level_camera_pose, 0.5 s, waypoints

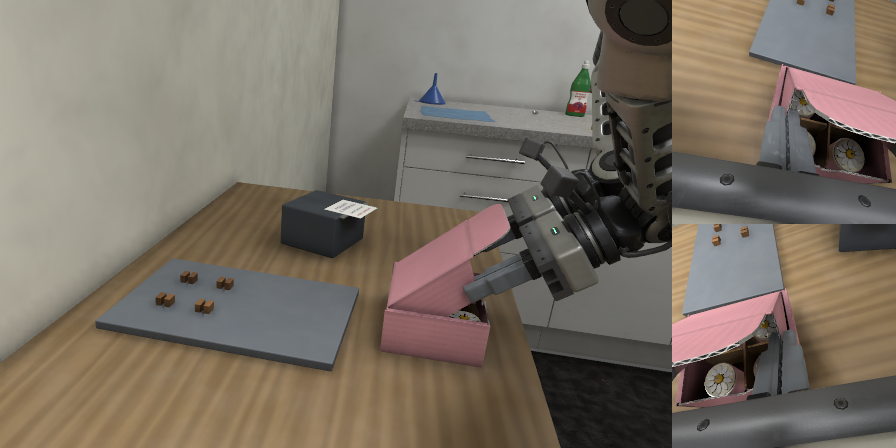R 206 275 686, -80 59 14, 19 2 98, 1. L 185 275 561, -80 59 13, 14 -2 99, 1. Base. Camera 374, 3 35 94, 100 -7 0
R552569422420559514519502598001 L546569390420559513514498599001 B500500500

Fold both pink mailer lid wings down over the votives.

R551569421421559514519502598002 L546569390420559513514498599015
